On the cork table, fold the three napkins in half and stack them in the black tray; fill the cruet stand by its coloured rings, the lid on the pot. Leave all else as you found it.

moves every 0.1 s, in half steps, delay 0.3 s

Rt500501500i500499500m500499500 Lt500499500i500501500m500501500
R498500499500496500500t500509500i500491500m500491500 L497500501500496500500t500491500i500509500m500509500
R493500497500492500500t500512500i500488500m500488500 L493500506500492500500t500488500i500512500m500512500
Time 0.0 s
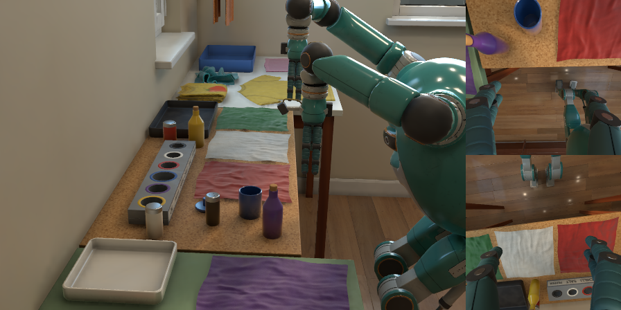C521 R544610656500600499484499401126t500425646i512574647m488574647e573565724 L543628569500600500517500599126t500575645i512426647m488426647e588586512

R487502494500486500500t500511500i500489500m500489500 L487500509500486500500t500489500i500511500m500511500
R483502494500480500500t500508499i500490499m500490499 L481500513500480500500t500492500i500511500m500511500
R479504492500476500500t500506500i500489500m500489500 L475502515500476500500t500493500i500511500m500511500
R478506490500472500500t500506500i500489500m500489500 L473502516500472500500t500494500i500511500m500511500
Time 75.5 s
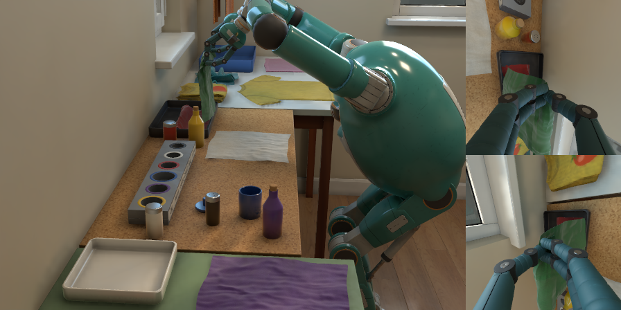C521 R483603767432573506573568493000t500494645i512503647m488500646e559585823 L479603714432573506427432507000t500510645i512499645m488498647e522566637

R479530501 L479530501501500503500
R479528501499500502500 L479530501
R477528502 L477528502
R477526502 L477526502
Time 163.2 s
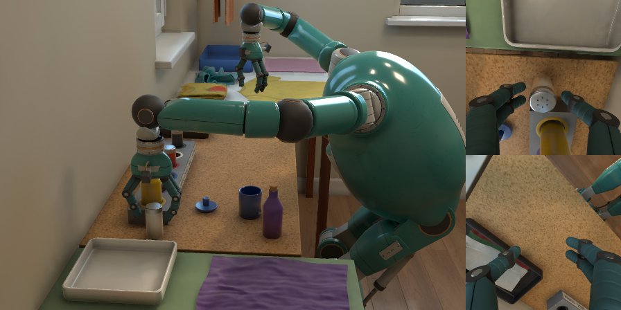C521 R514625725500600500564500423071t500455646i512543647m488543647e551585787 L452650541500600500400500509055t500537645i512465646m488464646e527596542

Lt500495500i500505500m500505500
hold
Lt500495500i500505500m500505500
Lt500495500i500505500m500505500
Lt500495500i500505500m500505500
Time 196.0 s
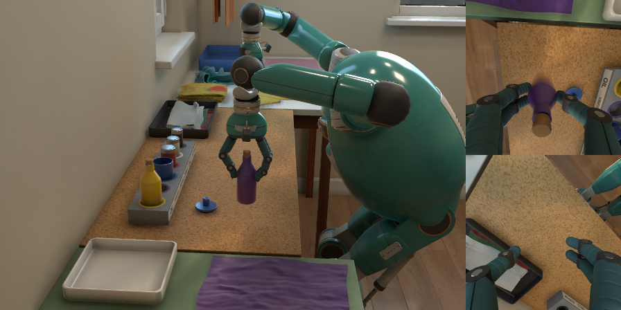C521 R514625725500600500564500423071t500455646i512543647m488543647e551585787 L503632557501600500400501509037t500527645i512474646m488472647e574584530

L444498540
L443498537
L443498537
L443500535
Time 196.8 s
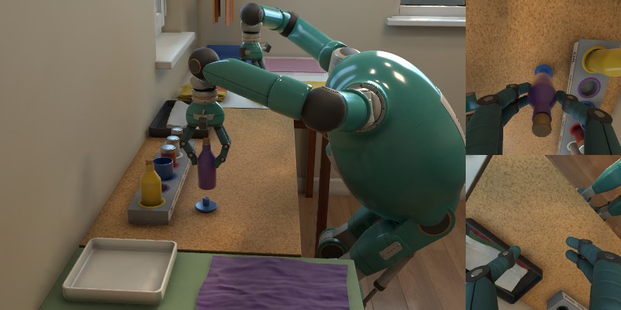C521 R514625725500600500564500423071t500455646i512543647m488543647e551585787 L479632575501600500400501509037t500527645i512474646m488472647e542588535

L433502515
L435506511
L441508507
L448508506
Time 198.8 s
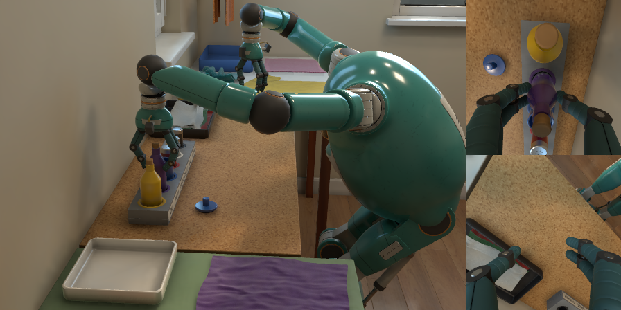C521 R514625725500600500564500423071t500455646i512543647m488543647e551585787 L450638582499600500400499509037t500527645i512474646m488472647e516595551

L500510500
L500510500
L500510500
L500508500
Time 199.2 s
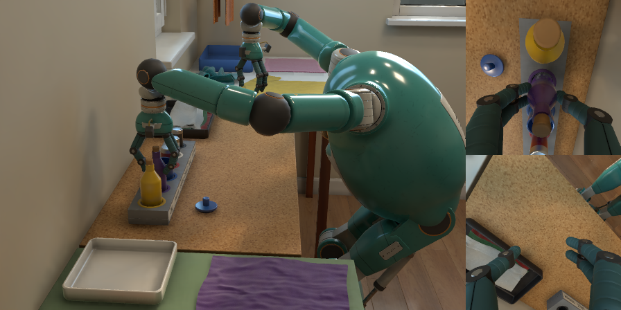C521 R514625725500600500564500423071t500455646i512543647m488543647e551585787 L450640582500600500400500509037t500527645i512474646m488472647e516595551

L502508501
L502510501
L500498500
hold
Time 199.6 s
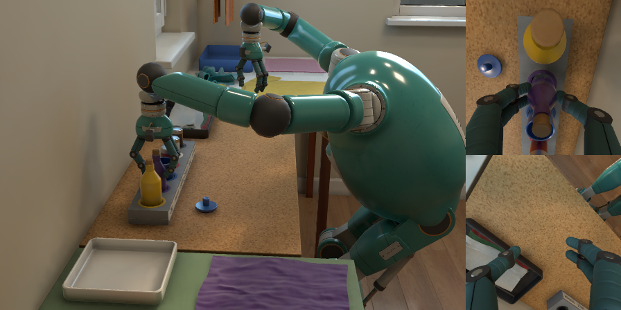C521 R514625725500600500564500423071t500455646i512543647m488543647e551585787 L449642582499600500400499509037t500527645i512474646m488473647e516596551

hold
hold
hold
hold
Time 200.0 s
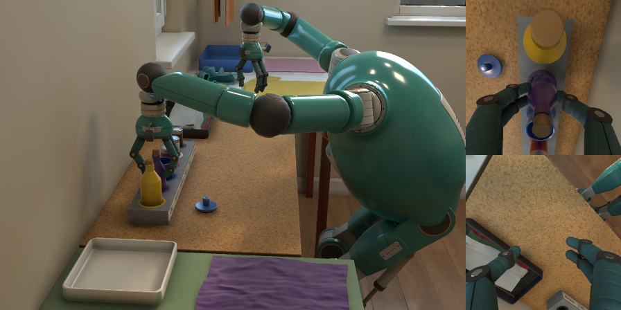C521 R514625725500600500564500423071t500455646i512543647m488543647e551585787 L449642582500600500400500509037t500527645i512474646m488473647e516596551

L500500500t500485495i500512497m500513496
Lt500496499i500503499m500504499
Lt500501500i500499500m500499500
Lt500502500i500498500m500498500
Lt500503500i500497500m500497500
Lt500504500i500495500m500496500
Lt500509500i500490500m500491500
Li500492500m500493500
hold
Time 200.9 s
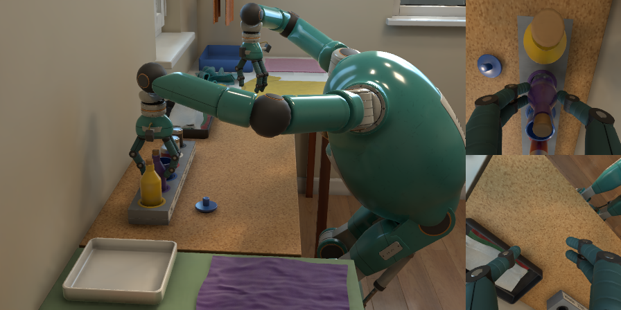C521 R514625725500600500564500423071t500455646i512543647m488543647e551585787 L450642582500600500400499509042t500530645i512471646m488470647e516596551

hold
hold
hold
hold
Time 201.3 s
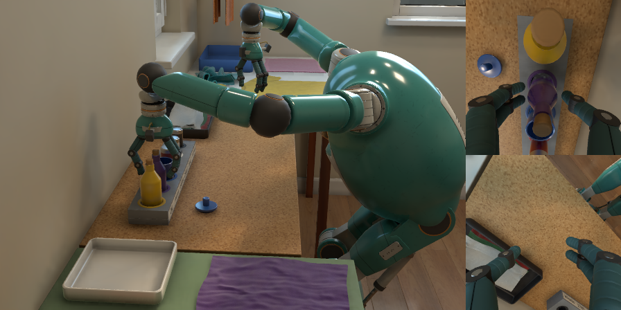C521 R514625725500600500564500423071t500455646i512543647m488543647e551585787 L450642582499600500400499509059t500539645i512463646m488463647e516596551

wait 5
L500490500
L503480499
L503466499
L500456500
L500448500
L504446500
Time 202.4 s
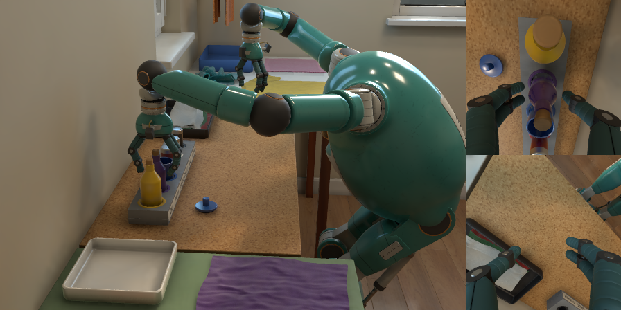C521 R514625725500600500564500423071t500455646i512543647m488543647e551585787 L450640582500600500400500509059t500539645i512463646m488462647e516596551

L512446497500500504500
L524452496500500509500
L539472492
L551492491
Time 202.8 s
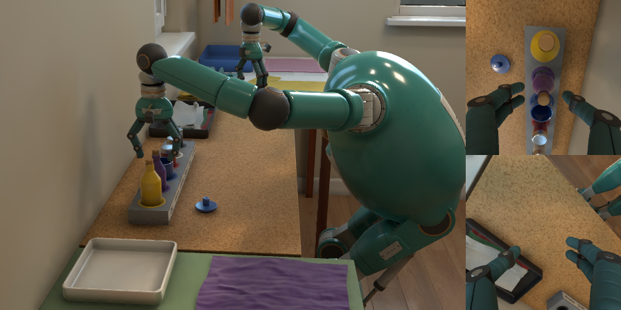C521 R514625725500600500564500423071t500455646i512543647m488543647e551585787 L450629582499600500400499509059t500539645i512462646m488462647e516592553

L556504489
L557506487
L555508486
L555512486501500498500
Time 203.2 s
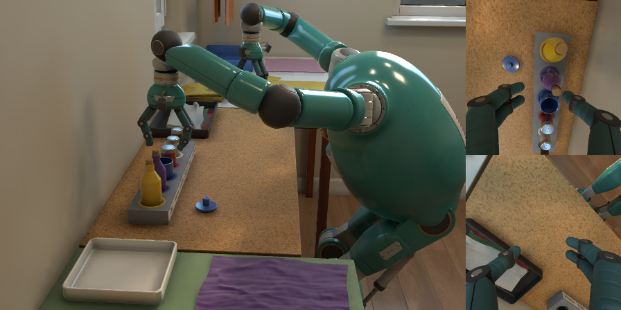C521 R514625725500600500564500423071t500455646i512543647m488543647e551585787 L458623581495600500401495509059t500539645i512462646m488462647e522590547

L550522488500500496500
L544530487
L534542489500500496500
L528548491
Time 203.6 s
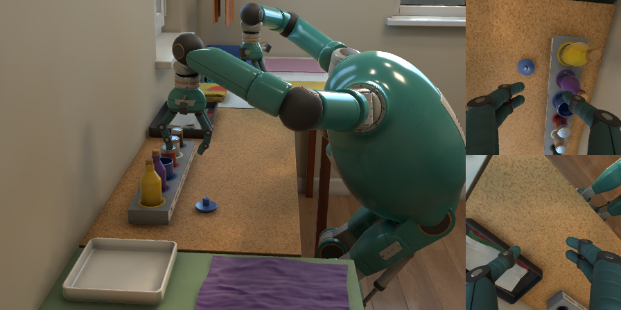C521 R514625725500600500564500423071t500455646i512543647m488543647e551585787 L470625578495600500401495509059t500539645i512462646m488462647e533589540

L520554494
L514554493501500498500
L509550495
L506546496499500497500
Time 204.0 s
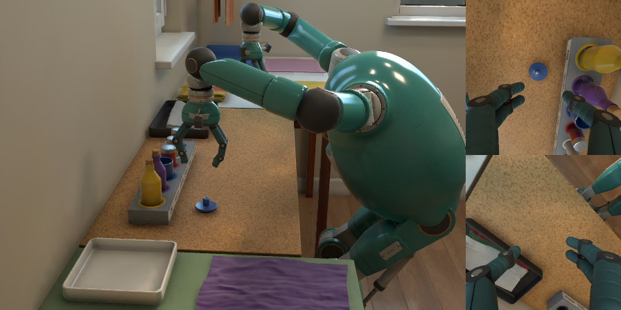C521 R514625725500600500564500423071t500455646i512543647m488543647e551585787 L478633575498600500400498509059t500539645i512462646m488462647e541589536

L504536497
L501526498
L501514498
L500504500
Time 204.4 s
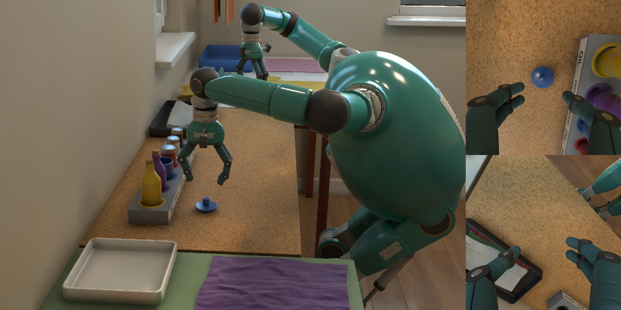C521 R514625725500600500564500423071t500455646i512543647m488543647e551585787 L481644574500600500400500509059t500539645i512462646m488462647e544589534

hold
hold
L498504499t500495500i500505500m500505500
L498512499
L497520496t500495500i500505500m500505500
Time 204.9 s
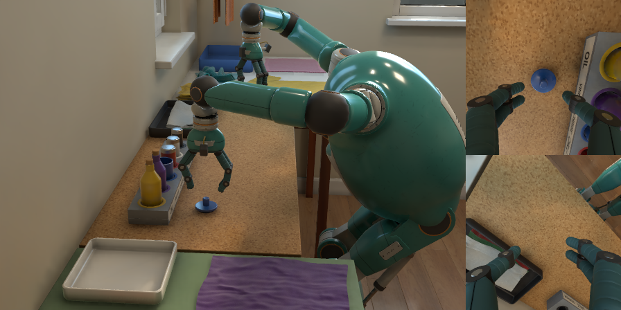C521 R514625725500600500564500423071t500455646i512543647m488543647e551585787 L481648574500600500400500509059t500539645i512462646m488462647e544589534

L497524496t500495500i500505500m500505500
L496528498t500495500i500505500m500505500
L496526498503500499500t500498500i500501500m500502500
L497520496t500491498i500507499m500507499
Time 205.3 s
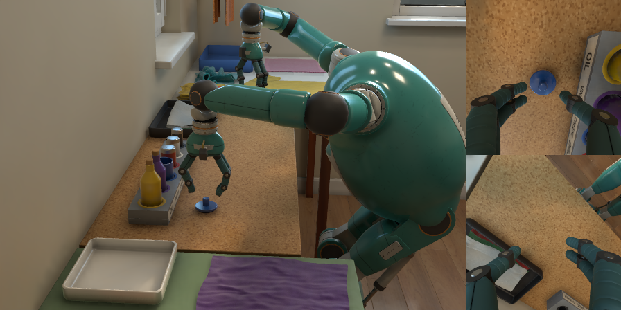C521 R514625725500600500564500423071t500455646i512543647m488543647e551585787 L480651573500600500400500509050t500534645i512467646m488467647e544590534

L499516497500500500500t500497499i500503499m500503499
L498508499t500491499i500507499m500507499
Lt500503501i500499500m500499500
L500500500i500498501m500498501
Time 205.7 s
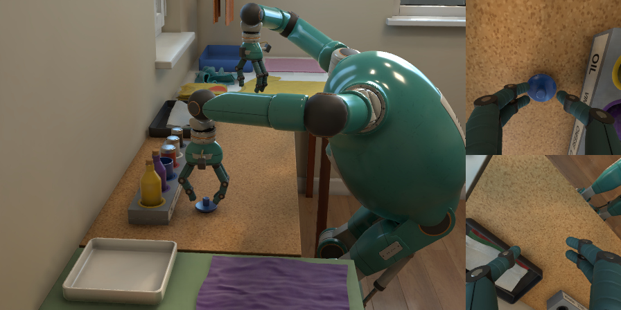C521 R514625725500600500564500423071t500455646i512543647m488543647e551585787 L480656573500600501400500509038t500527645i512472646m488473646e543591534

hold
L500500500t500496501i500503501m500503501
Lt500496500i500505500m500505500
Lt500495500i500505500m500506500
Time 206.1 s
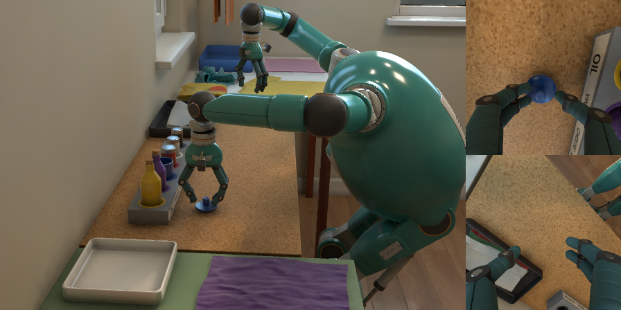C521 R514625725500600500564500423071t500455646i512543647m488543647e551585787 L480657573500600500400500509038t500528645i512473646m488473646e543591534

Lt500495500i500505500m500506500
Lt500495500i500505500m500506500
Lt500495500i500505500m500506500
Lt500495500i500505500m500506500
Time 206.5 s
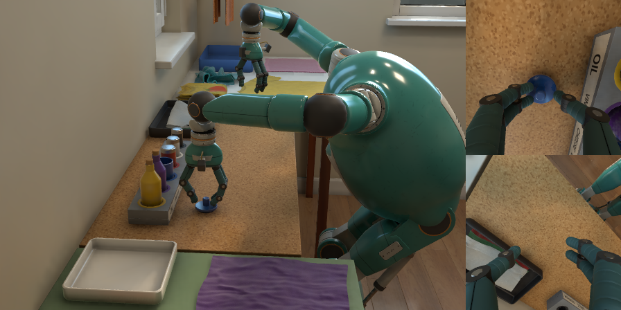C521 R514625725500600500564500423071t500455646i512543647m488543647e551585787 L480657573500600500400500509029t500524645i512477647m488478647e543591534

Lt500495500i500505500m500506500
Lt500495500i500505500m500506500
Lt500495500i500505500m500506500
Lt500495500i500505500m500506500
